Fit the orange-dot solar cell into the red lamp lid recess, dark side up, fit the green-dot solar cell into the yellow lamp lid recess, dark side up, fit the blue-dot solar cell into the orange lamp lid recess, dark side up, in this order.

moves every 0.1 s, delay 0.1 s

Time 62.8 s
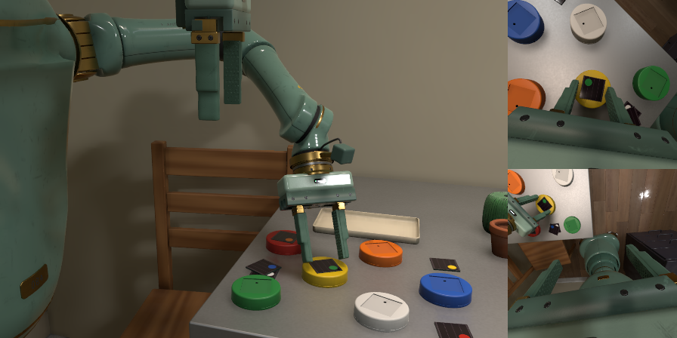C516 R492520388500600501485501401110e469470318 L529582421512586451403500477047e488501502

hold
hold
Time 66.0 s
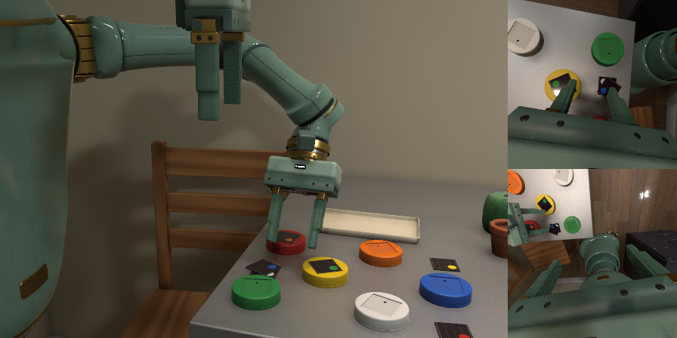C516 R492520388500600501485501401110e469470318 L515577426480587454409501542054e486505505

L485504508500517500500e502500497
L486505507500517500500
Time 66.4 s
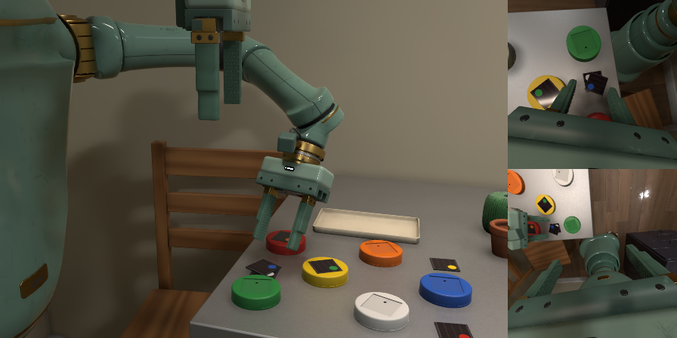C516 R492520388500600501485501401110e469470318 L509579429469587461423501564054e487506504

L495501502500506500500
L497501501501503500500
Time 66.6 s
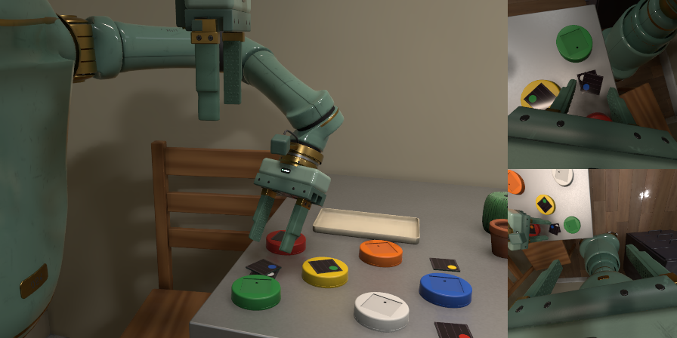C516 R492520388500600501485501401110e469470318 L507580430466586463428501570054e487506504

hold
hold
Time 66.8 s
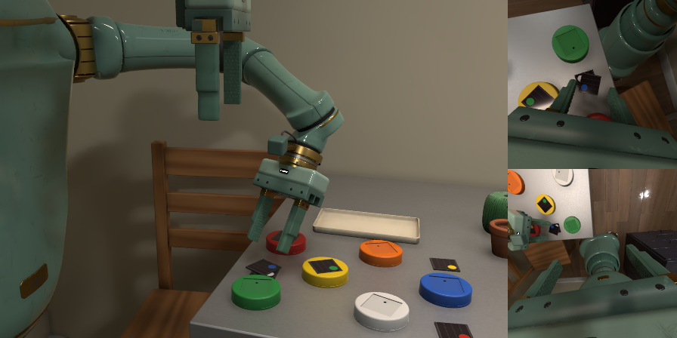C516 R492520388500600501485501401110e469470318 L506580430465587465430500571054e487506503

hold
hold
L500507497
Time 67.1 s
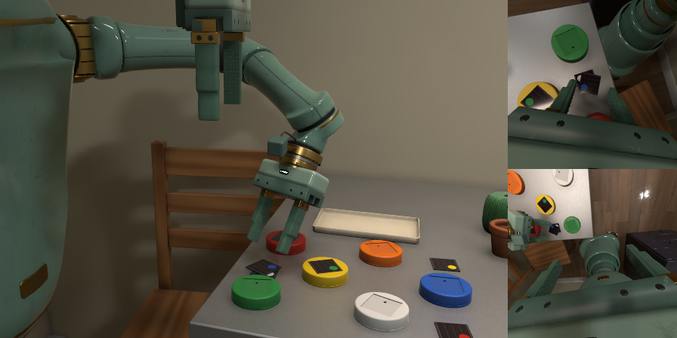C516 R492520388500600501485501401110e469470318 L506580430465587465430500571054e487506503

L499514495
L499517496
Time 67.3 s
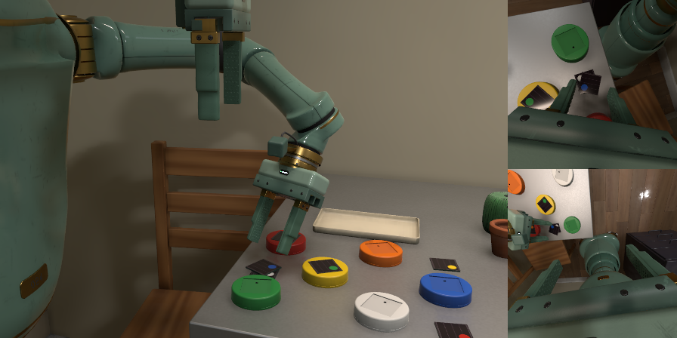C516 R492520388500600501485501401110e469470318 L506581430465587465430500571054e488507503

L499514498
L499510499
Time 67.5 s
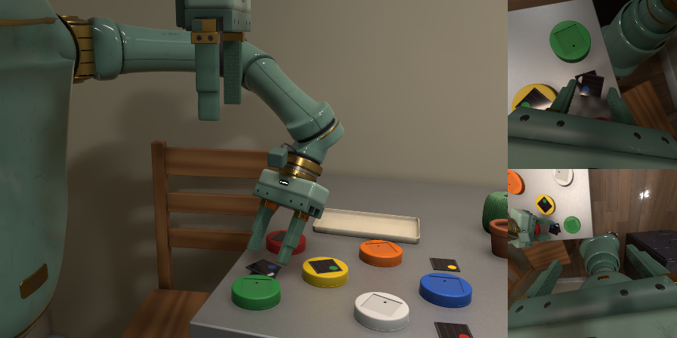C516 R492520388500600501485501401110e469470318 L506585429464587465430500571054e488509501

L500505500
hold
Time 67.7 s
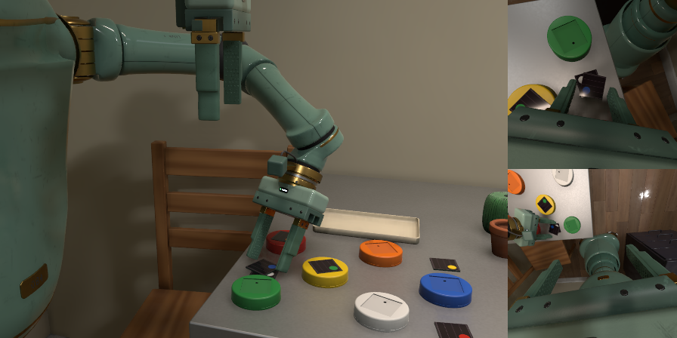C516 R492520388500600501485501401110e469470318 L506588429464587465430500571054e489510501

L500501500500499500500
hold
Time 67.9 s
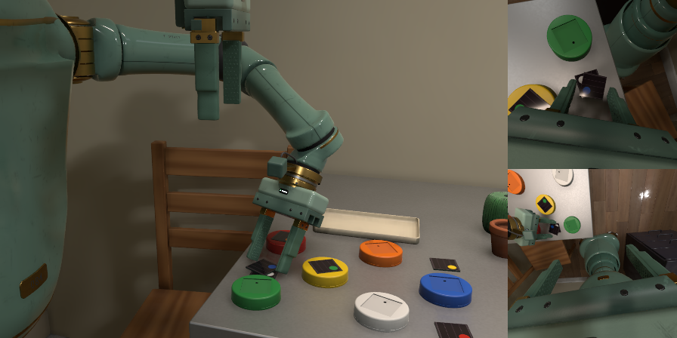C516 R492520388500600501485501401110e469470318 L506588429465587465430500571054e489511501

hold
L500499501
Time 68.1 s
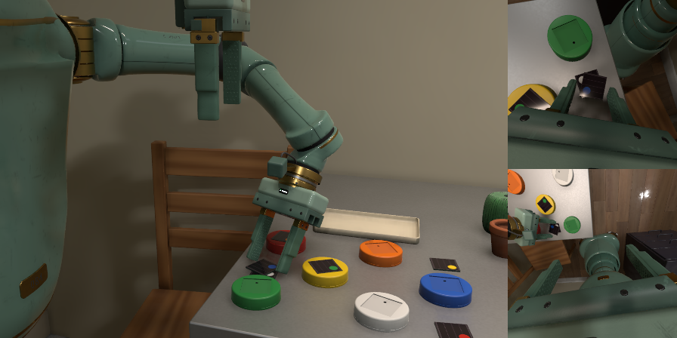C516 R492520388500600501485501401110e469470318 L506588428465587465430500571053e488511501

L500497501
hold
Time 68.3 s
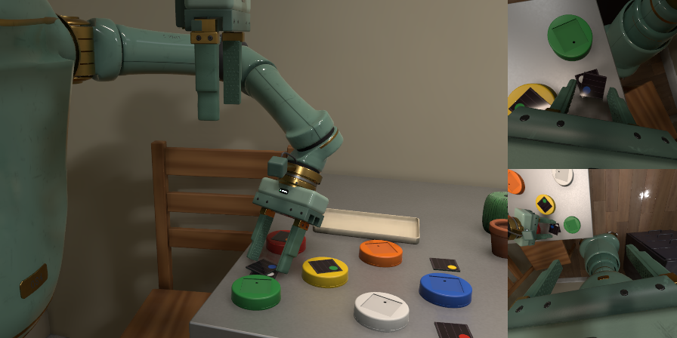C516 R492521388500600501485501401110e469470318 L506588429465587465429500571054e488511501

L499498500
hold
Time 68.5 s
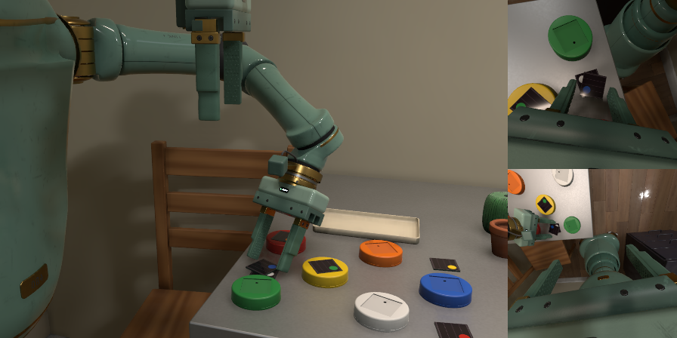C516 R492520388500600501485501401110e469470318 L506587429465587465429500571054e488510501

hold
L500499500500500500460
L500499500500500500460
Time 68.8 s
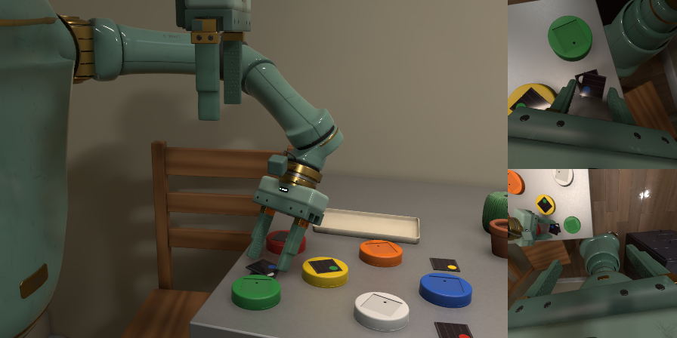C516 R492520388500600501485501401110e469470318 L506587429465587465429500571054e488510501

L499499500500500500460
L499500500500500500490
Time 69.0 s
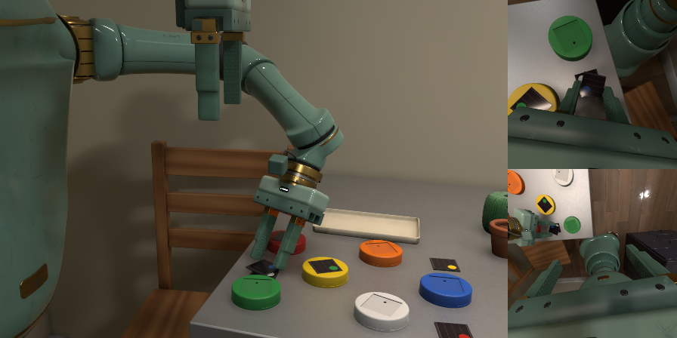C516 R492520388500600501485501401110e469470318 L506587429465587465429500571039e488510501

L500500500500500500490
L500500500500500500490
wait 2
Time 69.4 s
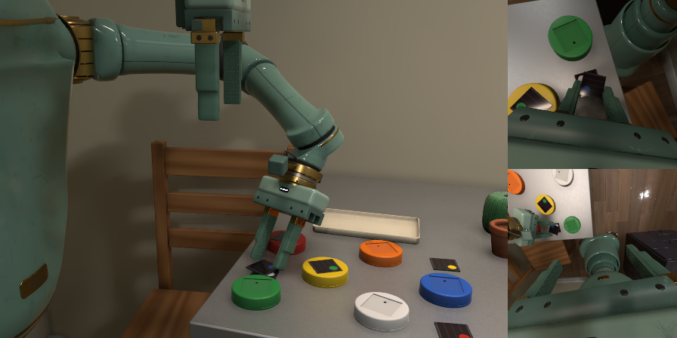C516 R492520388500600501485501401110e469470318 L506587429465587465429500571039e488510501

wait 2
L499490500
L501481500500498500500
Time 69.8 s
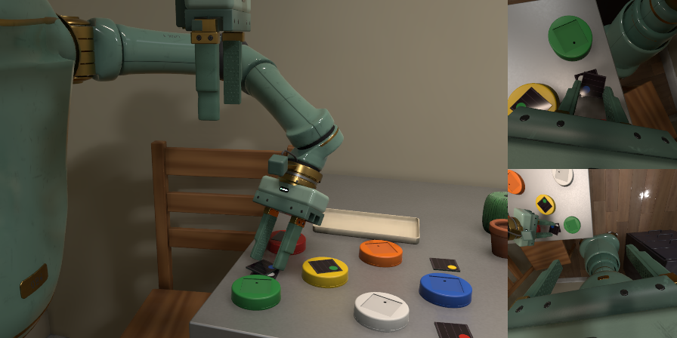C516 R492520388500600501485501401110e469470318 L506587429465587465429500571039e488510501

L509478502500492500500
L517481506500487500500
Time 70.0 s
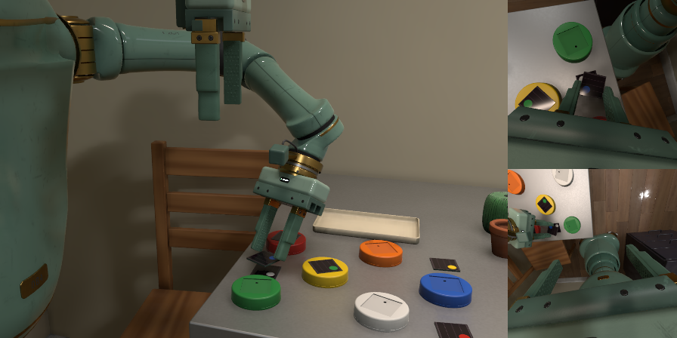C516 R492520388500600501485501401110e469470318 L507582429466587464428500569039e488508502

L525486509500483500500
L530493510500482500500
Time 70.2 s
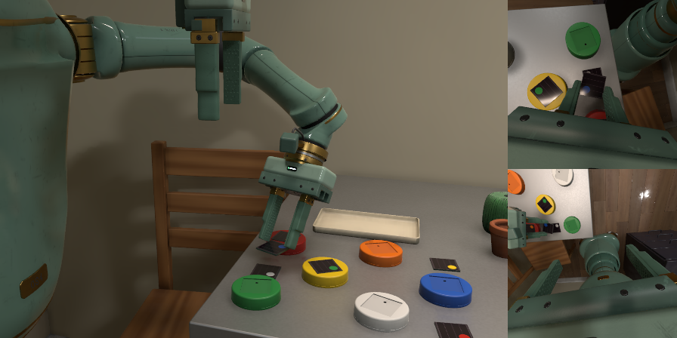C516 R492520388500600501485501401110e469470318 L512578430470587460420500560039e487506504

L532497511500482500500
L532499511500482500500
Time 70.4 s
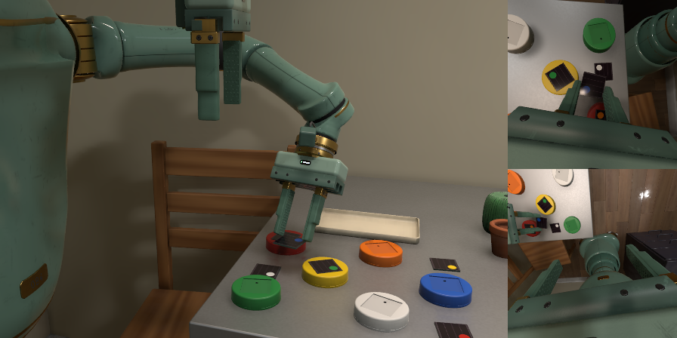C516 R492520388500600501485501401110e469470318 L518577433475587457413500549039e486506505

L532500512500482499500
L533500512500482499500
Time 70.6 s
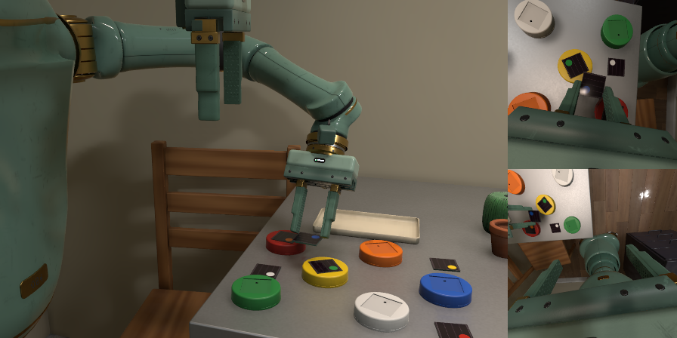C516 R492520388500600501485501401110e469470318 L525577435481586454407499537039e486506505

L533499512500482499500
L533499511500482500500
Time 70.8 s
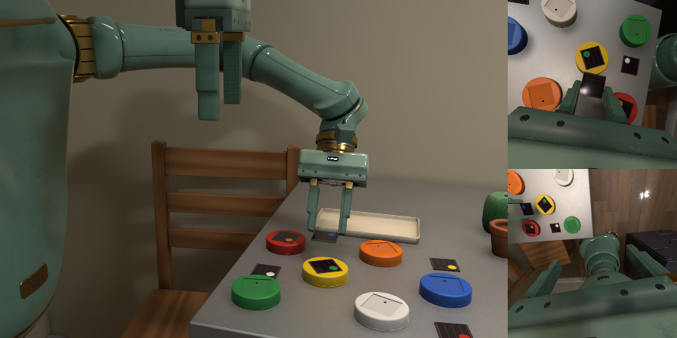C516 R492520388500600501485501401110e469470318 L531577437486587452404500528039e486506506

L532501511500483500500e503497495
L532502512500483499500e505500494
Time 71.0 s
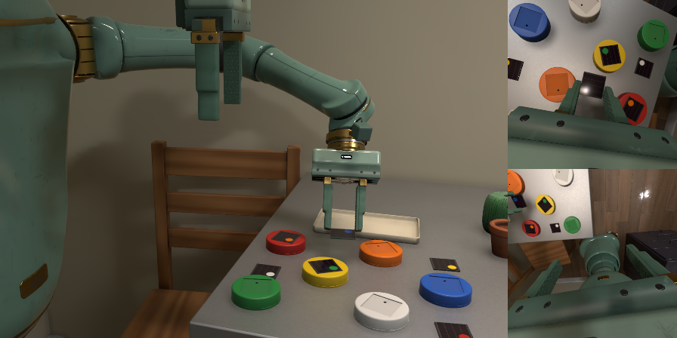C516 R492520388500600501485501401110e469470318 L538577440492587450401499515039e486507505

L529504511500484499500e505502494
L524506509500486499500
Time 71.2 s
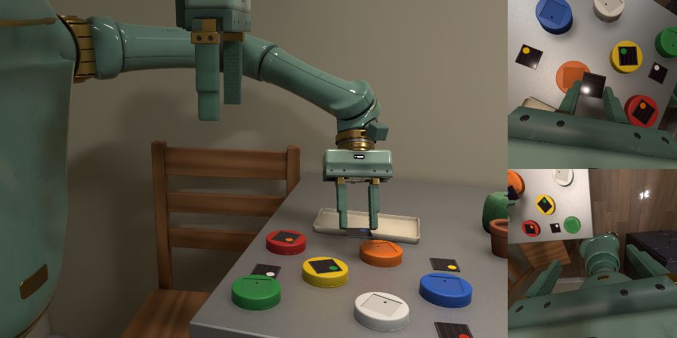C516 R492520388500600501485501401110e469470318 L546578443500586450400500499039e487506503

L516505506500490499500
L509503504501494500500
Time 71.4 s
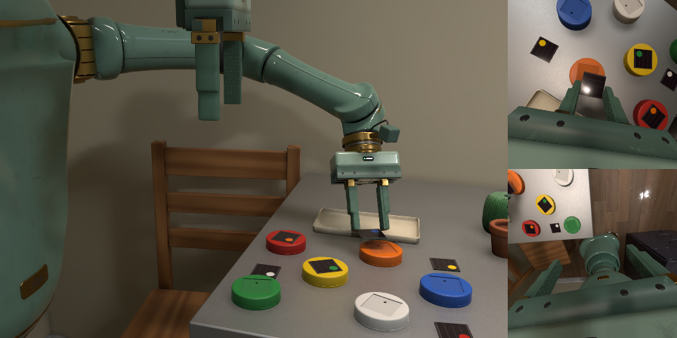C516 R492520388500600501485501401110e469470318 L551579445505586450401500490039e488507502

L504501502501497500500
hold
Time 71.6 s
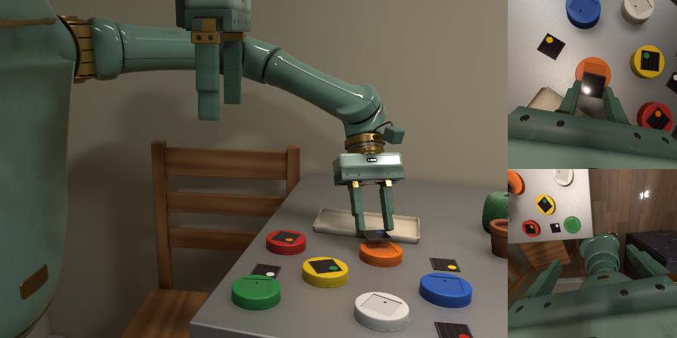C516 R492520388500600501485501401110e469470318 L553580446507587451401500486039e488507501

L499500500
hold
hold
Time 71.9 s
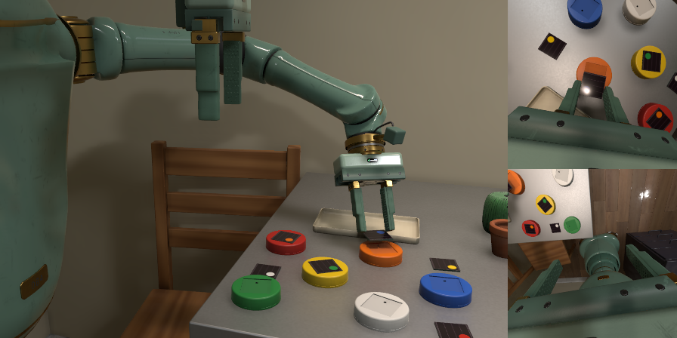C516 R492520388500600501485501401110e469470318 L553580446507587451401500486039e488507501

hold
L500501492
L501504485500499500500
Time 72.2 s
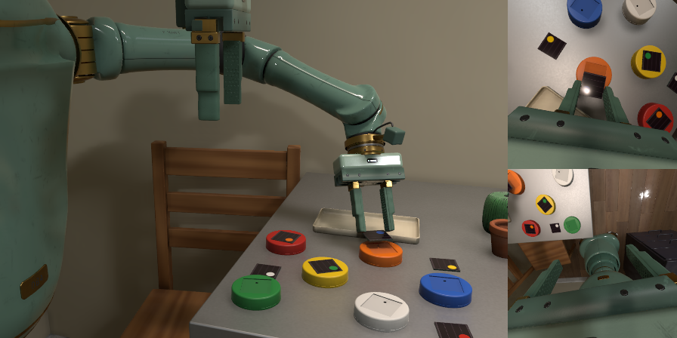C516 R492520388500600501485501401110e469470318 L553580446507587451401500486039e488507501

L501505486
L501505491
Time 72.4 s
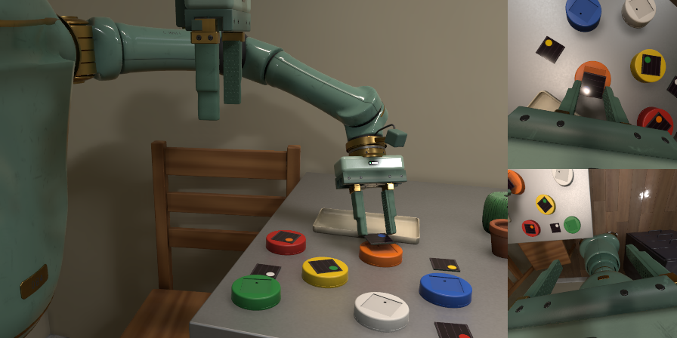C516 R492520388500600501485501401110e469470318 L553581442507587451401500485039e490508500

L500504496
L500503499
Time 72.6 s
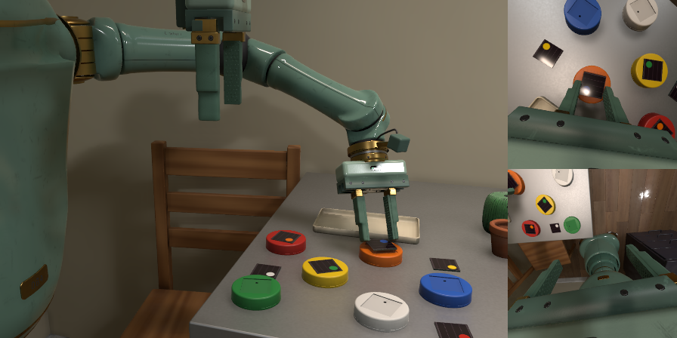C516 R492520387500600501485501401110e469470318 L553582441507587451401500485039e490508498

hold
hold
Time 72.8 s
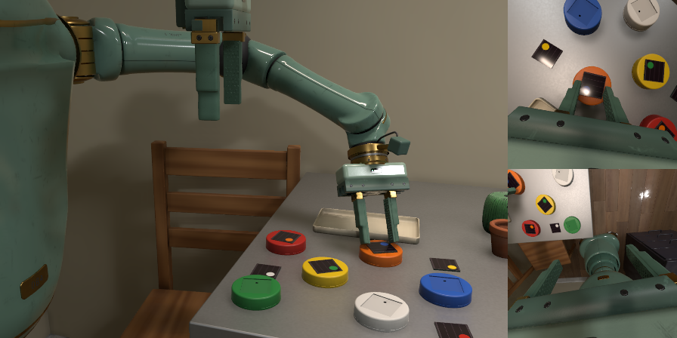C516 R492520388500600501485501401110e469470318 L554583440507587451401500485039e491509498

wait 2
L499500500500500500510
L499500500500500500508
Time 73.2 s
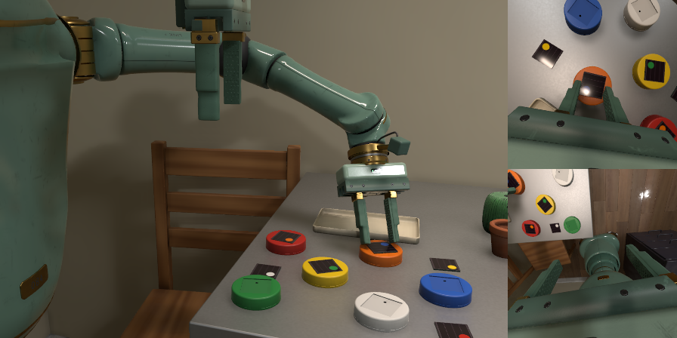C516 R492520388500600501485501401110e469470318 L554583440508587451401500485039e491509498

hold
hold
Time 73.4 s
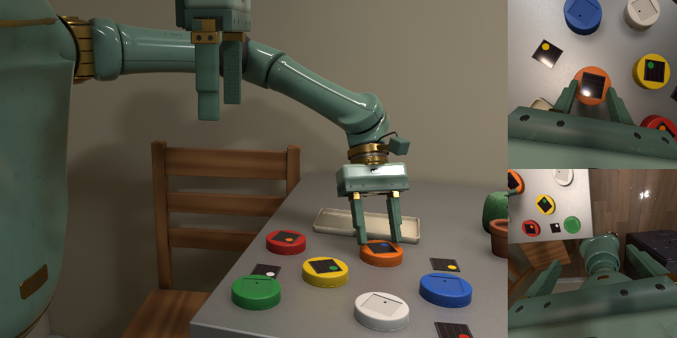C516 R492520388500600501485501401110e469470318 L554583440508587451401500485047e490509498

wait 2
L499497500
L500495499
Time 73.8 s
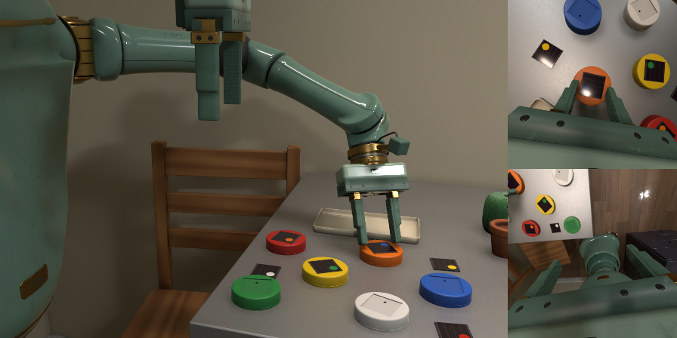C516 R492520388500600501485501401110e469470318 L554583440508587451401500485047e490509498

L501495494
L502496489
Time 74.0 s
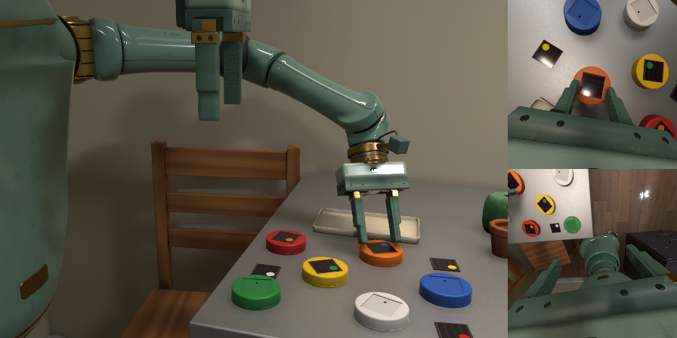C516 R492520388500600501485501401110e469470318 L554582440508587451401500485047e490509498

L501497491
hold
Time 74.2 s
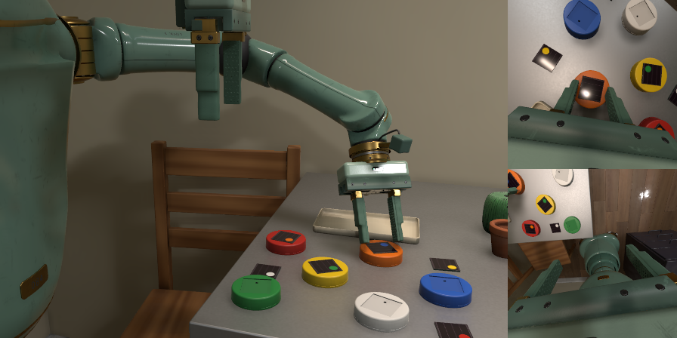C516 R492520388500600501485501401110e469470318 L554582439508587451401500485047e491508497

hold
L500500500500500500471
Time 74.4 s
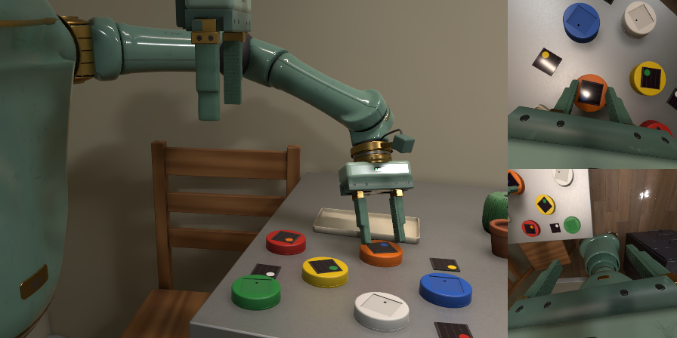C516 R492520387500600501485501401110e469470318 L554582437508587451401500485047e491508496

L500500500
hold
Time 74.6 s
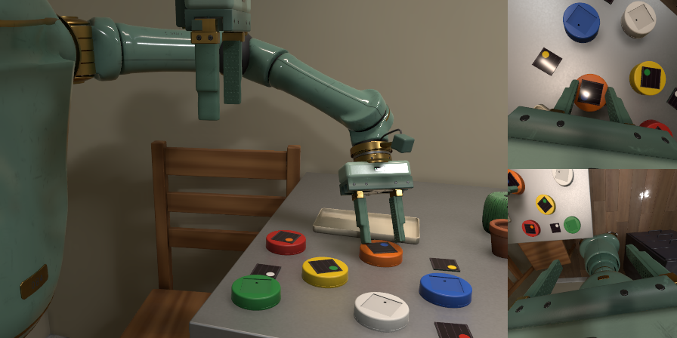C516 R492520388500600501485501401110e469470318 L554582437508587451401500485041e491508496

hold
hold
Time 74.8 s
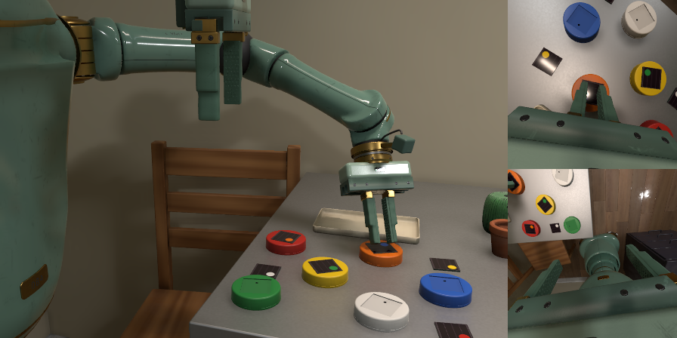C516 R492520388500600501485501401110e469470318 L554582437507587451401500485018e491508496

L499502500
L499504500
L500504500
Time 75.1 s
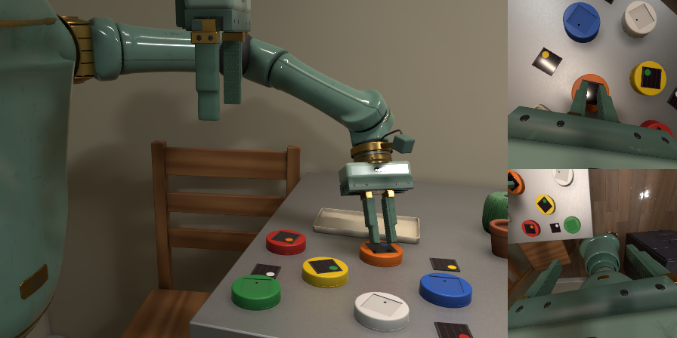C516 R492520388500600501485501401110e469470318 L554582437508587451401500485018e491508496

L500502500
hold
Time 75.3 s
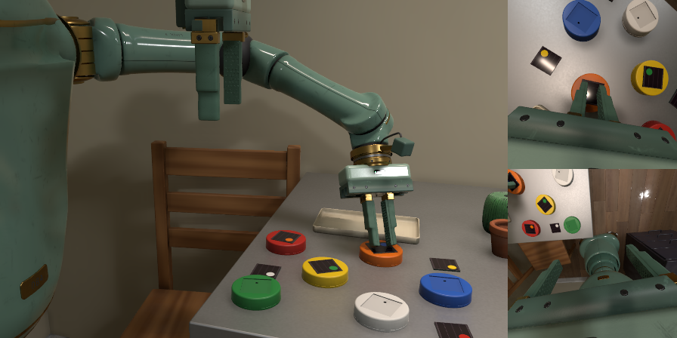C516 R492520388500600501485501401110e469470318 L554583437508587451401500485018e492509496

hold
L499491500
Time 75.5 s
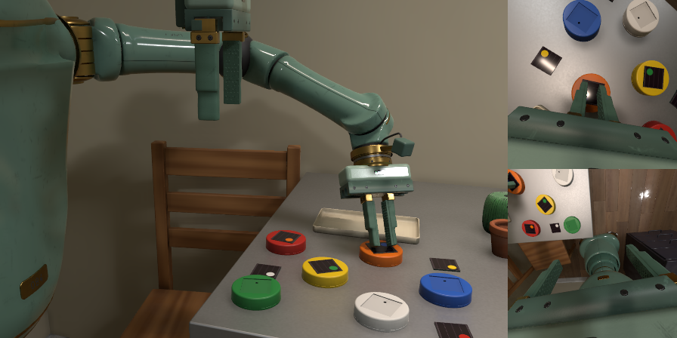C516 R492520388500600501485501401110e469470318 L554583437508587451401500485018e492509496

L499480501
L499467505
